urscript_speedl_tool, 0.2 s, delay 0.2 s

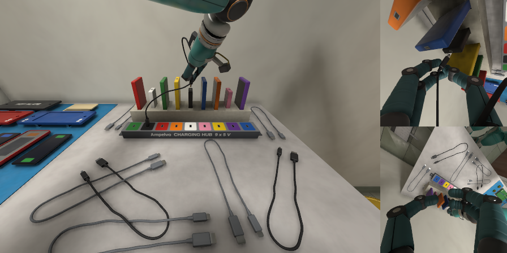R 271 -108 270, -26 97 1, -74 -19 -64, 16, tips 0 -17 129, 12 16 131, -12 16 130. L -1 95 455, -31 70 65, -58 41 -71, 0, tips 0 5 143, 12 -12 147, -12 2 143. Base. Head 0 33. Camera 258, 0 54 84, 100 0 0

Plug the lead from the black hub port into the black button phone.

speedl(in_tool([0.000, 0.000, 0.000, 0.00, 0.00, 0.00]), a=5) # right
rq_move(221) # right
set_thumb([0.000, 0.000, 0.000]) # right
set_index([0.000, 0.000, 0.000]) # right
set_middle([0.000, 0.000, 0.000]) # right
speedl(in_tool([-0.002, 0.007, 0.006, 0.04, 0.09, -0.09]), a=5) # left
rq_move(255) # left
set_thumb([0.000, 0.000, 0.000]) # left
set_index([0.000, 0.000, 0.000]) # left
set_middle([0.000, 0.000, 0.000]) # left
set_base([0.000, 0.000, 0.00])
set_head([0.00, 0.00])
